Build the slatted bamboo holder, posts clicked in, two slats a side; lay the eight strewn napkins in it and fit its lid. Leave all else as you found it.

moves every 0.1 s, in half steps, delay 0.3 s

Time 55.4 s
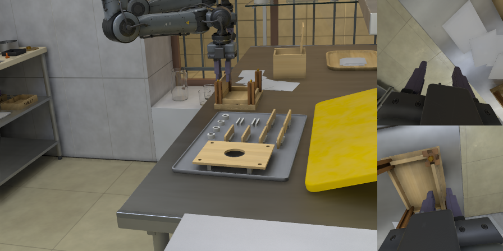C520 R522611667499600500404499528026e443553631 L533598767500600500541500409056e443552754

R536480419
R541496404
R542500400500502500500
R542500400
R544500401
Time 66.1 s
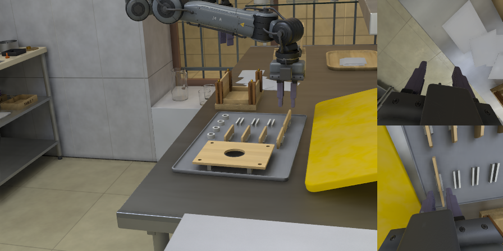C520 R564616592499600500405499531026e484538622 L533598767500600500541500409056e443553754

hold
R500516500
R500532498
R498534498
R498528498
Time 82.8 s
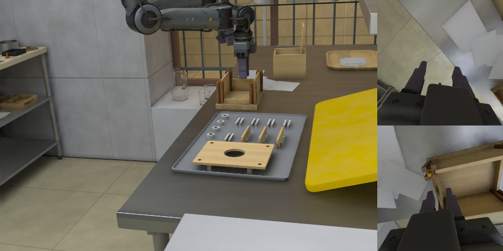C520 R542608678500600500466500406026e459549641 L533598767500600500541500409056e443552754

R490496406500540502500
R491500398500538500500
R488502394498538500500
R488500394498536500500
R490500394500536500500
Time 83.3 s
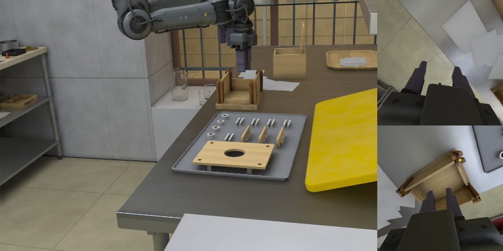C520 R539602654500600501436500423026e452552633 L533598767500600500541500409056e443552754

R490500396500538500500
R490500396498538500500
R490500394498536502500
R490500394500536502500
R492500395500536500500
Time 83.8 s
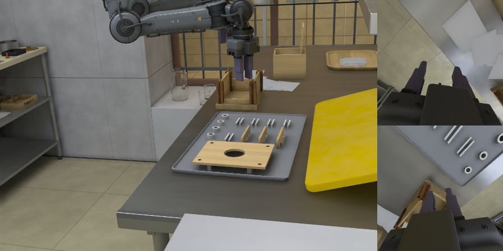C520 R536602625500600500413500451026e447552627 L533598767500600500541500409056e443552754

R490500396498536500500
R489500398498538500500
R492502415498548500500
R493504429500554500500
R492518425500544500500
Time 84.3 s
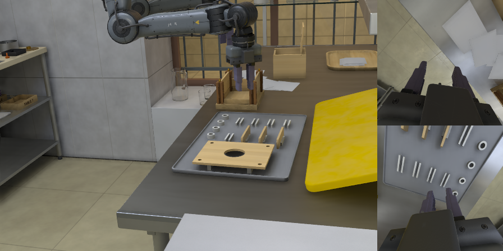C520 R534602596500600500401500484026e449552623 L532598767500600500541500409056e443552754

R493534413498532500500
R493552419498526500500
R495562434500522500500
R494558458500516500500
R497542475498510500500
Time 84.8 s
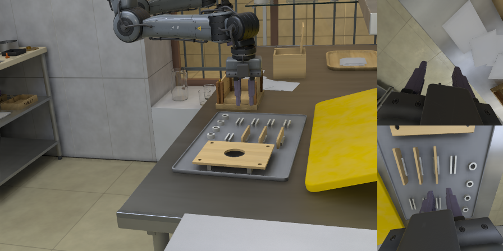C520 R532609574500600500402500522026e456550620 L533598767500600500541500409056e443552754

R500524490498506500500
hold
hold
hold
R498516500
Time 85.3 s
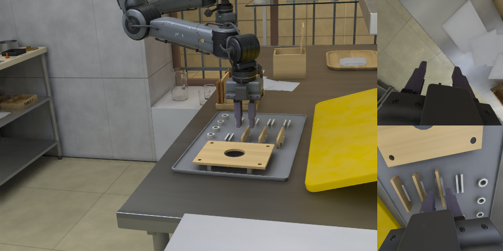C520 R531618567500600500405500532026e461549620 L533598767500600500541500409056e443552754

R498532500
R500534500
R500528500500500500474
R500516500
hold
hold
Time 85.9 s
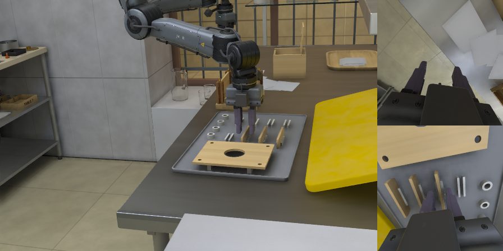C520 R531624567500600500405500531026e463548620 L533598767500600500541500409056e443552754

hold
hold
hold
hold
R500496500
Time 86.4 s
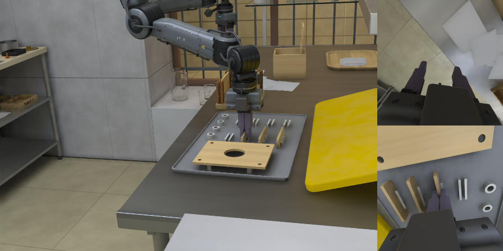C520 R531626567500600500405500531005e463548621 L533598767500600500541500409056e443552754

R501478506500496502500
R502460519500490502500
R505454550497478504500
R506456583497466506500
R507458599499460506500
R507456599499460506500
